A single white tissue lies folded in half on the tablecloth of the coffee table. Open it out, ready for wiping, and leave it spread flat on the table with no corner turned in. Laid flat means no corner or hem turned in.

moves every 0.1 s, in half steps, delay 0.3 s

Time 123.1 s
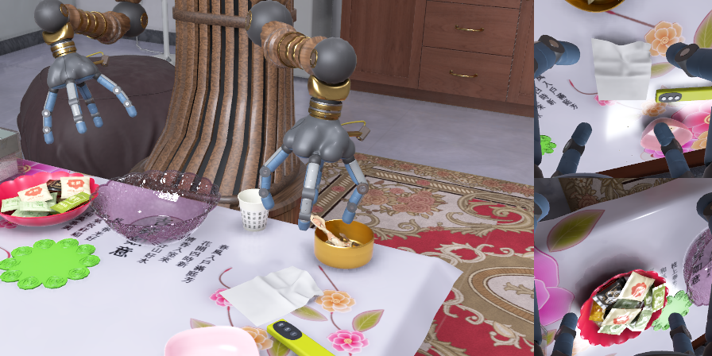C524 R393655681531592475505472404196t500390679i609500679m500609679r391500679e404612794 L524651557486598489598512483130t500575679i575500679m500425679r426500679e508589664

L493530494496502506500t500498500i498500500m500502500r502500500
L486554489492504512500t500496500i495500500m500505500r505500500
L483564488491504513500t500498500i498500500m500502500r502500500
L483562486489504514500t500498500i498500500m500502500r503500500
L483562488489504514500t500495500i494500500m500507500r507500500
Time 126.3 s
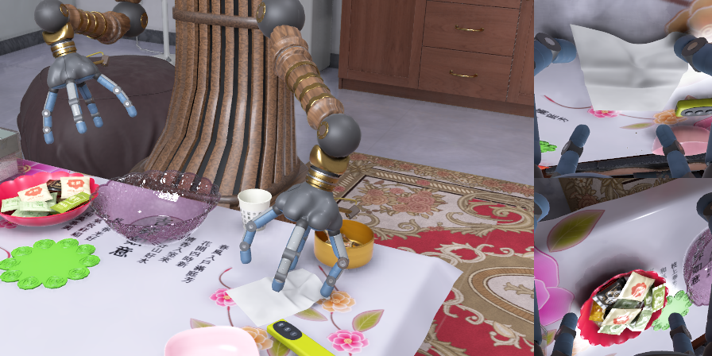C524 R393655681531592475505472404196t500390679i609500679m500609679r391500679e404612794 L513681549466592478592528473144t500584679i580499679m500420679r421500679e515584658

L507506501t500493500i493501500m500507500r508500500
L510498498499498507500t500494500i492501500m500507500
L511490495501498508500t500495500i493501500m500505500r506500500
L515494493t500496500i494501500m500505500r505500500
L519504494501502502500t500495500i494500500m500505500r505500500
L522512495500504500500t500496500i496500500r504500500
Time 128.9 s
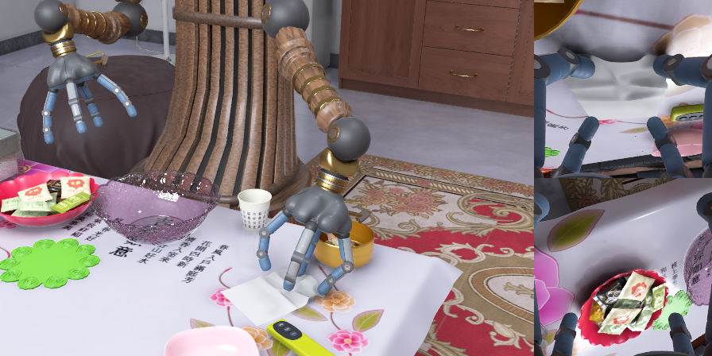C524 R393655681531591475504472404196t500390679i609500679m500609679r391500679e404612794 L518683550466591477592526469100t500559678i556500677m500440679r440500679e517584658

L500518504502500504500i518501503
Li518502503
Lt500505501
Lt500504501i518502503
Li512502503m500502500r502500500
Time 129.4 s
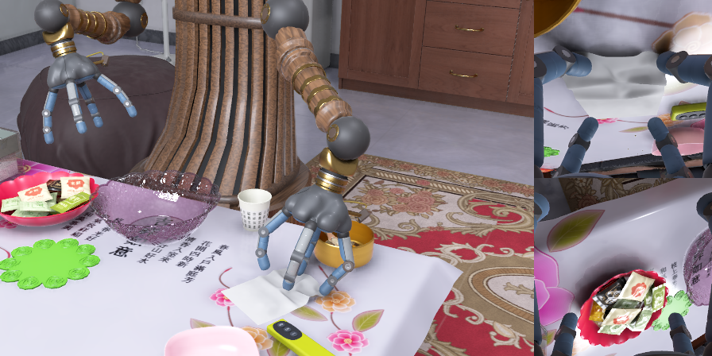C524 R393655681531592475505472404196t500390679i609500679m500609679r391500679e404612794 L518683550466591477591526469104t500563679i559499677m500439679r439500679e517584658

L500522504502500504500t500502500i508502502m500501500r501500500
L499522503i506501501m500498500r497500500
L496520502502500505500t500503500m500494500r494500500
L495520502504498505500i507502501
Lt500504501i508502501
L497520503502500505500i509502501
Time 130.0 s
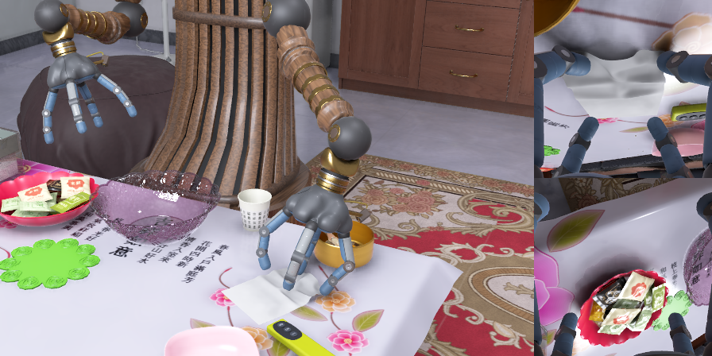C524 R393655681531591475505472404196t500390679i609500679m500609679r391500679e404612794 L518683550466591478591527469104t500563678i560498678m500439679r439500679e518583656

Lt500504501i510501501
Lt500505501i510501501
Li511501501
Lt500506501i512502501
L497518503t500502501i505501501m500502500r502500500
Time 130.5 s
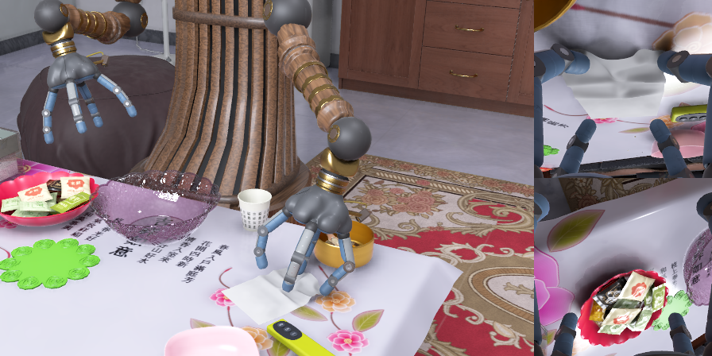C524 R393655681531592475504472404196t500390679i609500679m500609679r391500679e404612794 L518683550466592479592527471110t500564678i562500678m500435679r435500679e518582656

L499510503500498504500t500498501i497500501m500505500r505500500
L503500501502496504500t500496500i494500500m500507499r507500499
L504488498502496504500t500495500i493500500m500506499
L506480495501496502500t500495499i493500499m500506499r505500499e473516517
L508490498502498499500t500495500i494500500m500505500r505500500
L509504500505498496500t500499501i500500501m500500501r500500501
L510512502506498493500t500495501i496500501m500504501r504500501
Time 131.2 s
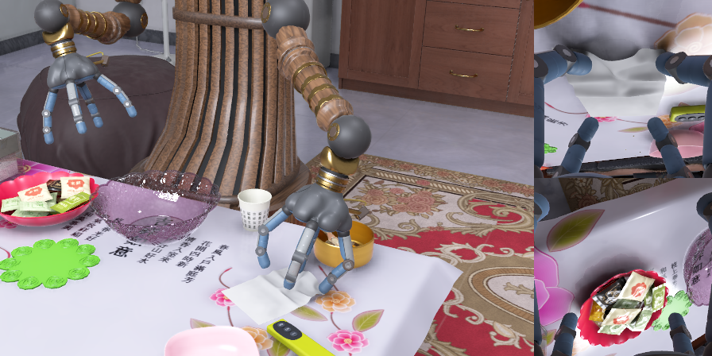C524 R393655680531592475505472404196t500390679i609500679m500609679r391500679e404612794 L518681550466591479592528473099t500560678i557500678m500441678r441500678e516584658

L510510502504500494500t500490501i491500501m500510501r510500501
L508510503504500494500t500488500i488500500m500512500r511500500
L509510505506498493500t500487500i488500500m500513500r512500500
L509510505504498494500t500487500i487500500m500513500r512500500
L511510504504498494500t500487500i487500500m500513500r512500500
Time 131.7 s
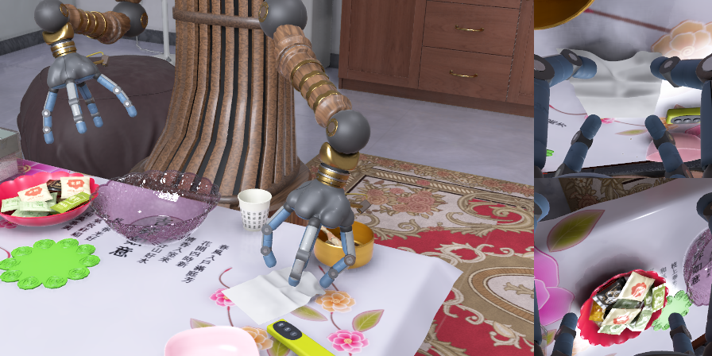C524 R393655681531592475505472404196t500390679i609500679m500609679r391500679e404612794 L520681551470594482594525475080t500550679i549500679m500450679r449500679e516583657

L508516503504498494500t500487500i487500500m500513500r512500500
L506520499i489500500m500513500r513500500
L506524499t500494499i494500499m500506499r511500499
L506524499501502497500t500496499i496500499m500505499r506500499
L504524500i496500498m500504498r503500498
